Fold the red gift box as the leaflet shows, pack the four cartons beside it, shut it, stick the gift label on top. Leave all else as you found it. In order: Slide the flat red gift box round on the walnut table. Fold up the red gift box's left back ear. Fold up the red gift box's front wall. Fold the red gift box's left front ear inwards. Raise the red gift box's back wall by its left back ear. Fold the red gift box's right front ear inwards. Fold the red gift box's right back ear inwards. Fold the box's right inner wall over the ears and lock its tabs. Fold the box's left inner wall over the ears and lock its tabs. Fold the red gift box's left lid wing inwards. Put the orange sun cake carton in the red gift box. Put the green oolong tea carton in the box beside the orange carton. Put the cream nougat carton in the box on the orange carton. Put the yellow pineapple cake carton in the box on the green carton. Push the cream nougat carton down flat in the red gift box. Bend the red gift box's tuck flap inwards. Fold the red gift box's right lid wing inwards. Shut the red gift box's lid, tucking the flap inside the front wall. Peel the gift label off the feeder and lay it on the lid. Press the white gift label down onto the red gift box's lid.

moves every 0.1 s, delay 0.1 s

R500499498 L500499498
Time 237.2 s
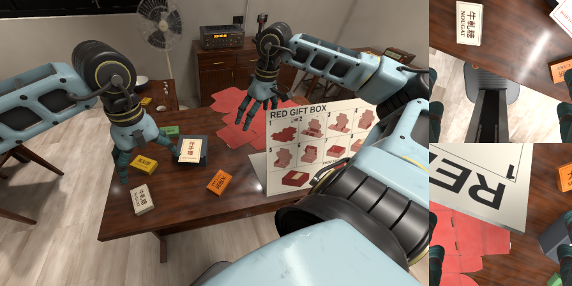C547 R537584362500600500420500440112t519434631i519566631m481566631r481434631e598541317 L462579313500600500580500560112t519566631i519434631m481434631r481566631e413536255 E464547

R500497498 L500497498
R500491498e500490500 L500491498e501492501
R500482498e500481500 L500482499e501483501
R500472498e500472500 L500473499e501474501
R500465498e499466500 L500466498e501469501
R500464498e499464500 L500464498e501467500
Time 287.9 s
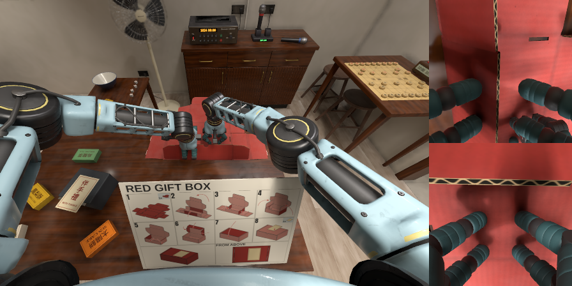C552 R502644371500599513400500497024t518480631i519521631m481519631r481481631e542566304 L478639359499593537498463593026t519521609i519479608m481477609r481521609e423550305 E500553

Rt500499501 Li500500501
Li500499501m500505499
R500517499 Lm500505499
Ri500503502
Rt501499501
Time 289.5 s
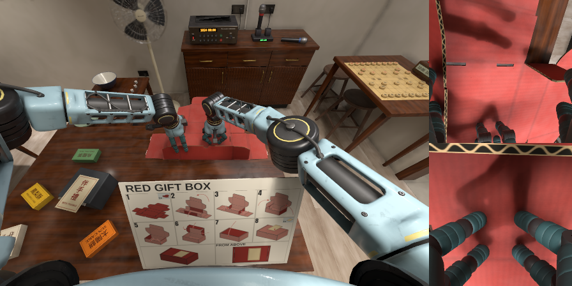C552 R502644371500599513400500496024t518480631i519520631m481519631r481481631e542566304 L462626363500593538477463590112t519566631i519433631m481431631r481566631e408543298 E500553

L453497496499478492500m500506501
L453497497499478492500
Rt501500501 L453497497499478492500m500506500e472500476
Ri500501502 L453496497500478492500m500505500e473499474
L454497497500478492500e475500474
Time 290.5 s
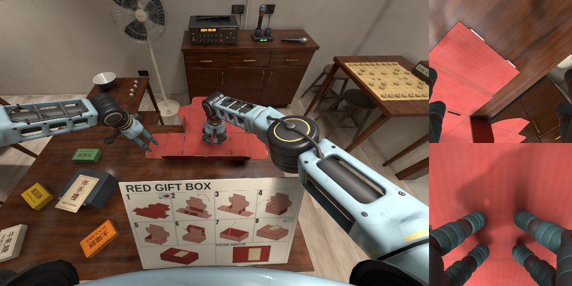C552 R502644371500599513400500496024t518480631i519520631m481519631r481481631e543566304 L427626359500593538425475562112t519566631i519434631m481435631r481566631e389545280 E500553

L496528487500497499500
L501521477500499500500
Ri500501502 L502513468e486509480
Rt501502501 L504507464e485508477
L510503467e489507479
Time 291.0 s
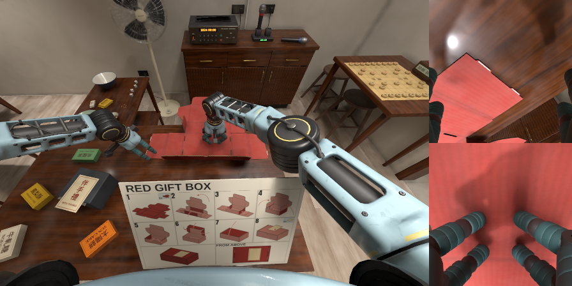C552 R502644371499599512400500496024t519479631i519520631m481519631r481481631e543566305 L425635351500593538423476559112t519566631i519434631m481434631r481566631e385549275 E500553

Rt501503501 L519501473
L529501484
L534501497500498499500
L527502513499495498500
Ri500500502 L516503527500491496500
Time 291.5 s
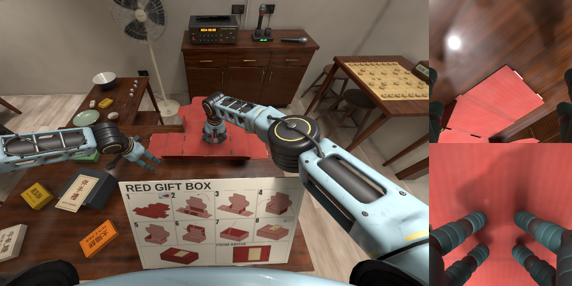C552 R502644371500599513400500496024t519480631i519520631m481519631r481481631e543565305 L434635343500593538422476558112t519566631i519434631m481434631r481566631e386550276 E500553

L509505535500484493500
L509507536500476490500
L518508532500468487500
Rt501503500 L528509525500463485500e524508526
L536509518500464486500m500501501e525508525
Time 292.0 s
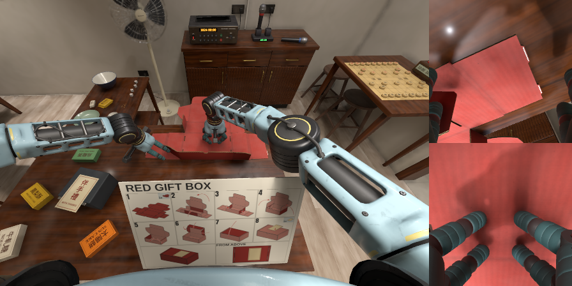C552 R502644371500599513400500496024t519480632i519520631m481519631r481481631e543565305 L439637355500593537407486533112t519566631i519434631m481433631r481566631e394553286 E500553

Ri500500501 L540507512500469488500e524508522
L541506506500479492500
L538503502501488495500
Ri500499501 L528502500
Li500498499
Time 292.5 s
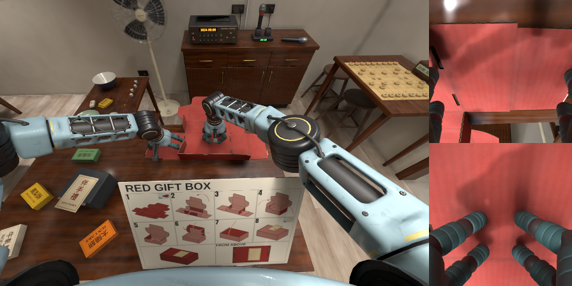C552 R502644371500599512400500496024t519480631i519520631m481519631r481481631e543565304 L453639359499593538400499500112t519566631i519436632m481434632r481566631e402556294 E500553

hold
Li500497499
Rt501503499i500498501
Li500497499
Li500497499
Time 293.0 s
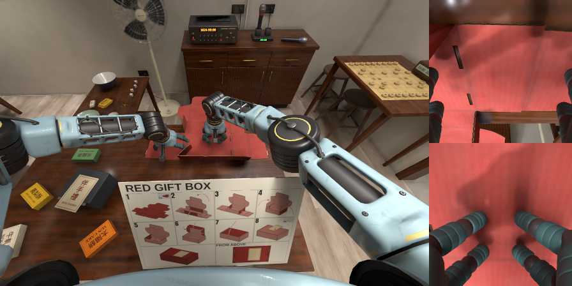C552 R502644371500599512400500496024t519480631i519520631m481519631r481481631e543565304 L456639358500592538400500499112t519566631i519435631m481434631r481566631e403556294 E500553

hold
Rt501504500
Li500498499
L501501500
Rt501504501
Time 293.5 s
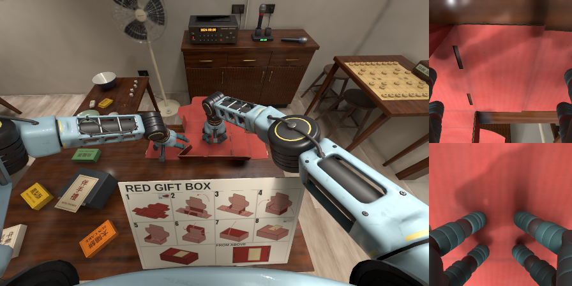C552 R502644371499599512400500496024t519480631i519520631m481519631r481481631e543565304 L456639358500592538400500499112t519566631i519434631m481434631r481566631e403556294 E500553

Ri500498502
L501501501499500500500
Ri500498502 Li500499499
L501494501t500488500i500512500m500512500r500488500
L501482501i500513500
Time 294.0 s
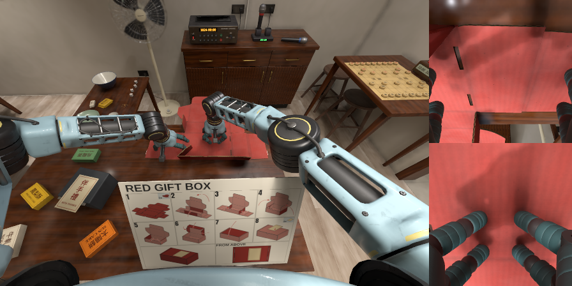C552 R502644371500599512400500496024t519480631i519520631m481519631r481481631e543565304 L456639358500593538400500499112t519564632i519435631m481436632r481564632e403556294 E500553

L502469502t500490499i500512500r500489499
L503462505t500490499i500511500m500509499r500490499
Rt500503500i500498501 L505465513t500489499i500511498m500510499r500489499
L510475524t500488495i500512494m500510498r500488494
L513485534t500487487i500512488m500511491r500487488
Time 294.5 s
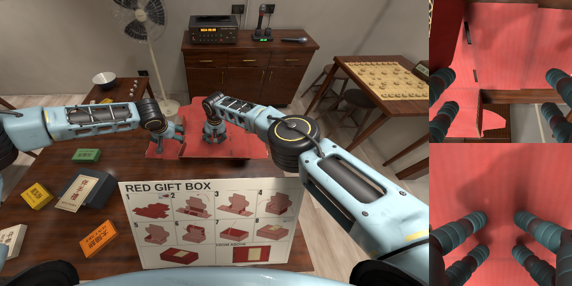C552 R502644371499599513400500496023t519480631i519520631m481519631r481481631e543565305 L457626361500593538400500499073t519545630i519455630m481453631r481546630e403551294 E500553

R501516499 L515493541t500494491i500506491m500512487r500493491e528499518
L516497543t500495492i500505492m500506491r500494492e534500520
Ri500497501 L517499544t500498496i500503495m500505492r500497495
L517500543t500495498i500507498m500506501r500493498
L516501543t500499499i500501498m500502498r500499498
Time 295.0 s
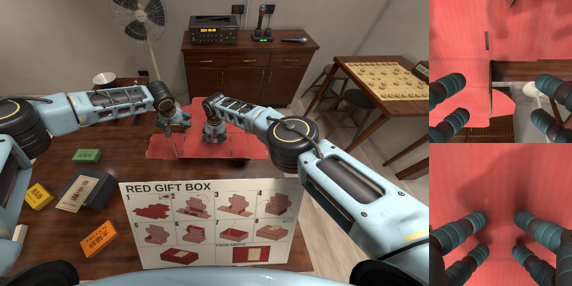C552 R502645371499599512400500496023t519480631i519520631m481519631r481481631e542566304 L463625377500593537400500499054t519535618i519465619m481465619r481535619e416553302 E500553

L514506536i500500499
L510513527
L505521517
L502524513m500499499
L500526511
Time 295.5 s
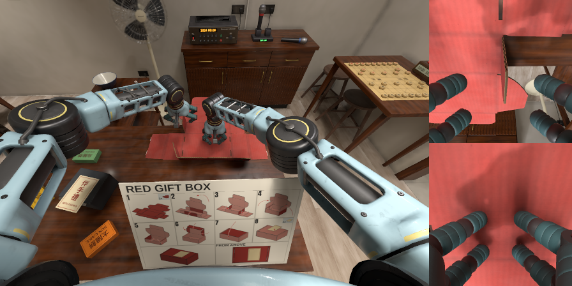C552 R502645371499599512400500496023t519480631i519520631m481519631r481481631e542566304 L466630388500593537400500499054t519535618i519465618m481465618r481535618e428558306 E500553

Rt500503499 L500525511
L500521508
Ri500497500 L500514505
L500507503
hold
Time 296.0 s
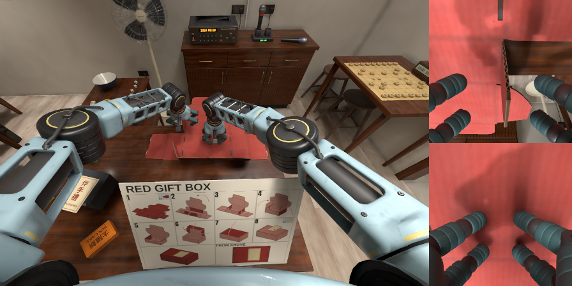C552 R502645371499599512400499496024t519480630i519520631m481519631r481481631e542566304 L466637390500593537400500499054t519535618i519465618m481465618r481535618e433563306 E500553

Ri500497501
hold
Rt500503501 Lt500497506i500506504m500506504r500494504
Lt500496508
Lt500498508i500506504m500506504r500494504
Ri500496501 Lt500504507i500507504m500515497r500485497
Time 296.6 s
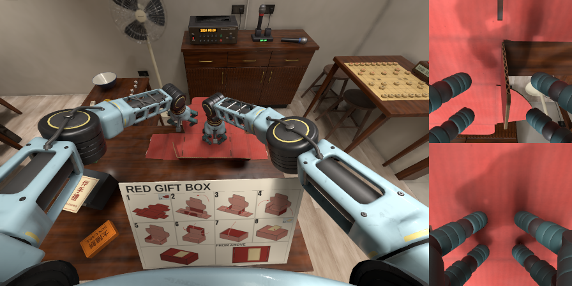C552 R502645371499599512400500496024t519481631i519520631m481519631r481481631e542566304 L466637390500593538400500499047t519533625i519470621m481470621r481531621e433563306 E500553

Lt500510506i500507504m500516496r500484496
Lt500511504i500507504m500516495r500484495
Lt500507502i500507503m500513496r500487496
Ri500495501 Li500503503m500512496r500488496
Li500500503m500511496r500489496
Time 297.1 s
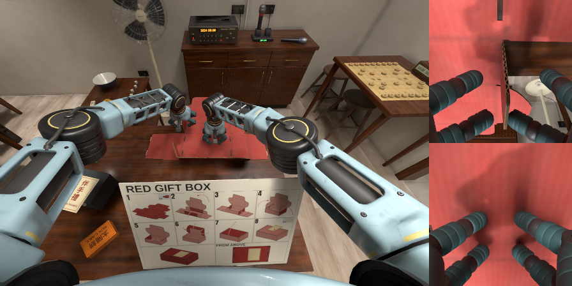C552 R502645371499599512400500496023t519481631i519520631m481519631r481481631e542566304 L466637390500593537400500499049t519544631i519478626m481490616r481511616e433563306 E500553

Li500497503m500511496r500489496
Li500496503m500511496r500489496
Li500496503
Lr500489495
hold
Lm500511494
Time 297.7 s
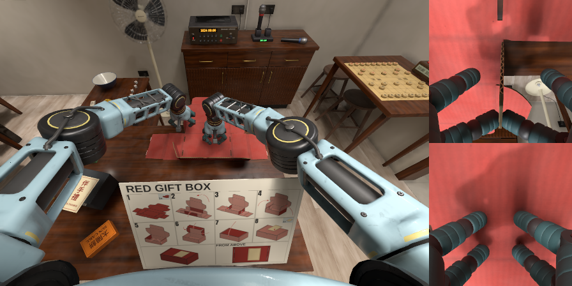C552 R502645371499599512400500497023t519480631i519520631m481519631r481481631e542566304 L466637391500593538400500499055t519544631i519473631m481493617r481507617e433563306 E500553

Lm500509500r500491500
Lm500510497r500490498
hold
Lm500511494
hold
hold
Ri500495500
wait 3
L500500496497501500500
L500496490495501500500
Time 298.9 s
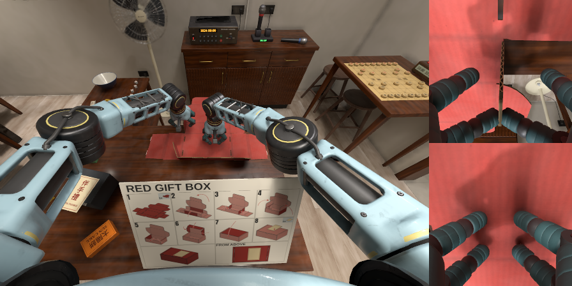C552 R502645371499599513400500497023t518480631i519520631m481519631r481481631e542566304 L466636391500592538400500499055t519544631i519473631m481493619r481507620e432562306 E500553

L500492482492500500500
L500491474491500500500
L501492469490500500500e482488499
L501495467489500500500
R501516499 L501500466488500500500
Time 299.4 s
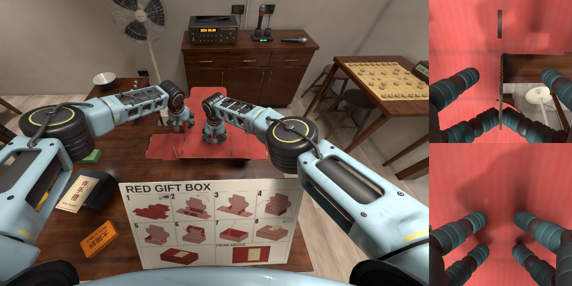C552 R502644371499599512400500496023t519480631i519520631m481519631r481481631e543566304 L467633382500596529400500499055t519544631i519473631m481493620r481507621e426558305 E500553

Ri500495500 L500504466488500500500
L500510468488500500500
Rt500503500 L500514470488500500500
L501516475488500500500
L501516480488500500500
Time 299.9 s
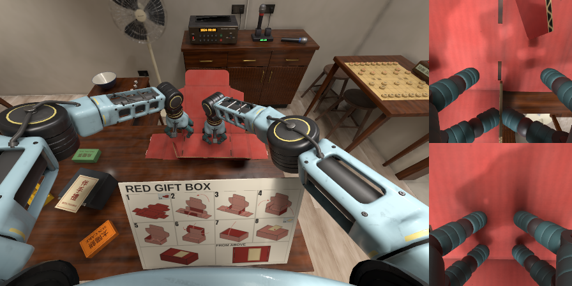C552 R502644371500599512400500496023t519480631i519520631m481519631r481481631e543566304 L467634369500599515400500499055t519544631i519473631m481494620r481507621e421558304 E500553

L501513487
hold
hold
hold
hold
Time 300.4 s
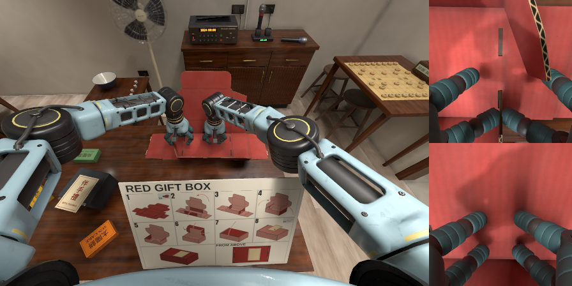C552 R502644371500599512400500497023t519480631i519520631m481519631r481481631e543566304 L467638364500600506400500499055t519544631i519473631m481494620r481507621e422560304 E500553

Ri500495499 Lt500491500i500507500
Lt500474500i500514498
Li500519495
Lt500474497i500518494
Ri500494500 Lt500475494i500518492
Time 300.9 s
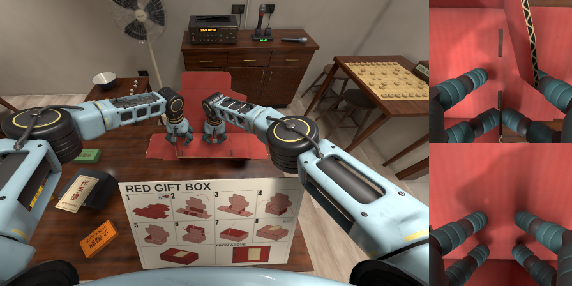C552 R502644371500599512400500497024t519481631i519520631m481519631r481481631e542566304 L467638364500600506400500499019t519522632i519487629m481494620r481507621e422560304 E500553

Lt500476493i500516492
Lt500481493i500515492
Lt500477489i500516490
Rt500502500 Lt500477487
Ri500493500
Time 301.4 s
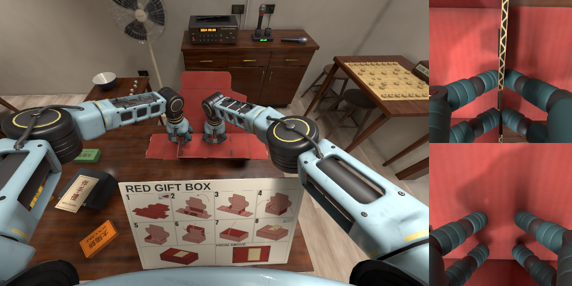C552 R502644371500599512400500497024t519481631i519520631m481519631r481481631e542566304 L467638364500600506400500499000t519505629i519492627m481494620r481507621e422560304 E500553

hold
hold
L501506502501500500500
R501516499 L501510503502500500500
L500514504505500500500
Ri500494501 L500517504508500500500
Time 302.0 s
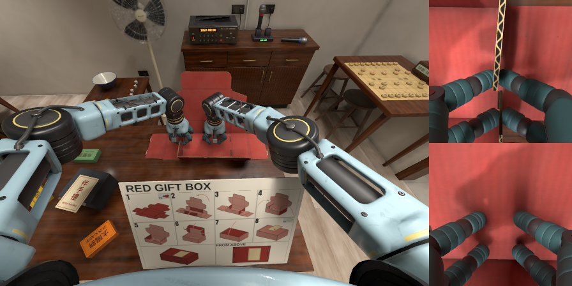C552 R502644371499599513400500497024t518480631i519520631m481519631r481481631e542566304 L467638365500600508400500499000t518503629i519490627m481494619r481507621e422560304 E500553

L500520504511500500500e492502497
Rt501503501 L500521503513500500500
R501517499 L500520502511500500500
L500519501508501500500
Ri500494500 L500515501505501500500
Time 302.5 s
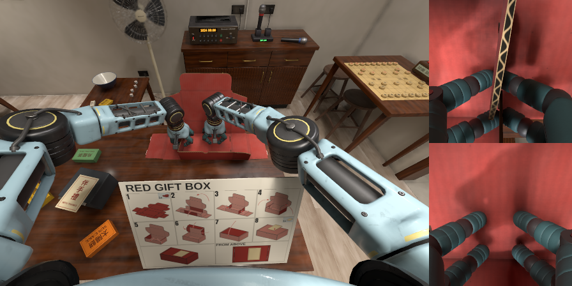C552 R502644371499599513400500497023t519480631i519520631m481519631r481481631e542566305 L467643366500597523400500499000t518500627i519488628m481494619r481508621e418560303 E500553

hold
hold
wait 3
L500509501
L500510501
Rt500503500 L500510501502500500500
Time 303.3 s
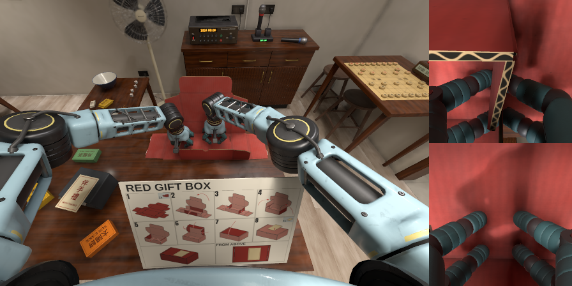C552 R502644371499599513400500496023t519480631i519520631m481519631r481481631e542566305 L467644366500596527400501500000t518500627i519487628m481494619r481508621e418561302 E500553

Ri500494499 L500510501505500500500
L500510500506500501500
L500510500506500501500
Rt501503500
hold
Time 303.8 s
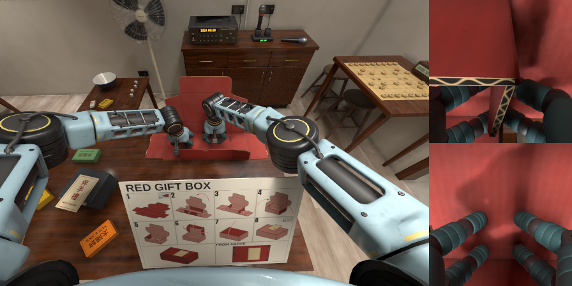C552 R502644371500599513400500497023t518481631i519520631m481519631r481481631e542566305 L467644366501594533400501500000t518500627i519488627m481494619r481508621e416560302 E500553

Lm500510495
Lm500510496
Lm500510497
hold
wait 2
Re498503498
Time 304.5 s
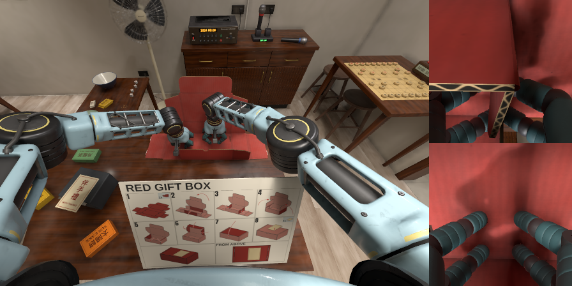C552 R502644371500599513400500496023t519481631i519520631m481519631r481481631e542566305 L467644366501594534400501500000t518500627i519488627m481495621r481508622e416560302 E500553

hold
Rt501502500e496500499
hold
hold
hold
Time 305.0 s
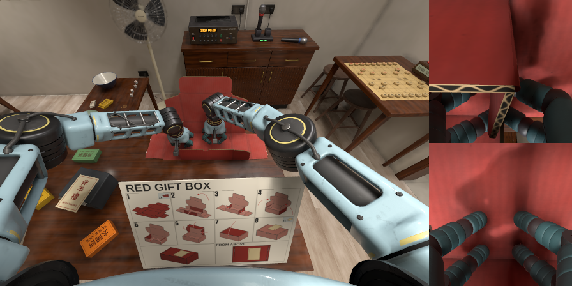C552 R502644371499599513400500496023t519480631i519520631m481519631r481481631e541564305 L467644366501594534400501500000t518500627i519488627m481495621r481508622e416560302 E500553

hold
hold
R501508499502500500500t501500500i500496500m500503500r500497500
R504499499502499500500t501486501i500510501m500515500r500485500
R518492497500496500500t501470500i500526501m500527500r500473500
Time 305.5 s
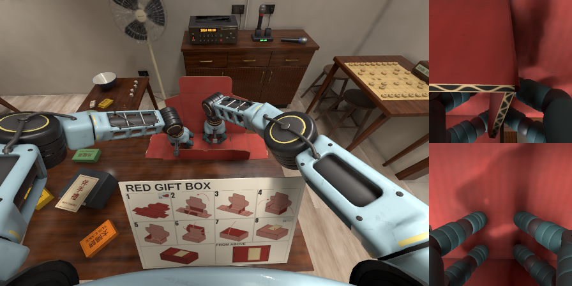C552 R502644371499599514400500496024t519479631i519520631m481523631r481477631e543562305 L467644366501594533400501500000t518500627i519488627m481495621r481508622e416560301 E500553

R535487495497493500500t500453497i500545499m500536500r500464500
R552485493495489500500t500458496i500547496m500536499r500464499
R563487491494486500500t499479499i500528498m500525499r500475499 L500509501
R569491491494483499500t499495501i500511499
R571494491494480499500e557487497
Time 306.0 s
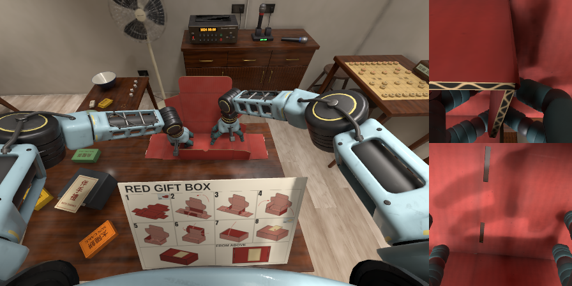C552 R521639368498600509402500482112t519432630i519568630m481565631r481435631e565553309 L467644365501594533400501500000t518500627i519488627m481495621r481508622e415560300 E500553

R572496492494478499500t500502501e552490493
R571499493494476499500
R566500494495477499500
R557501494496480499500
R539501496497486499500
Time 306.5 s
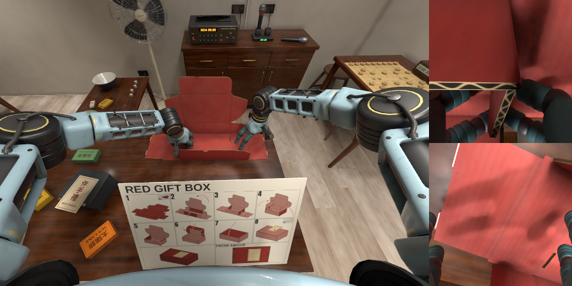C552 R548639365498600502412499453112t519433631i519567631m481566631r481434631e584551305 L467644365500594533400500500000t518500627i519488627m481495621r481508622e415560300 E500553

hold
hold
hold
R500501500500500500500
hold
hold
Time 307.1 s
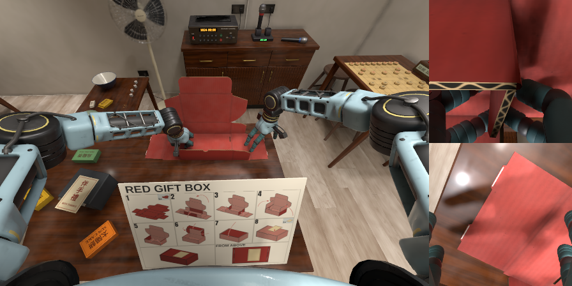C552 R553639365498600500415499447112t519433631i519567631m481566631r481434631e587551304 L467644365500594533400500500000t518500627i519488627m481495621r481508622e415560300 E500553

hold
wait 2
R499501502
R499502502
R499502502
hold
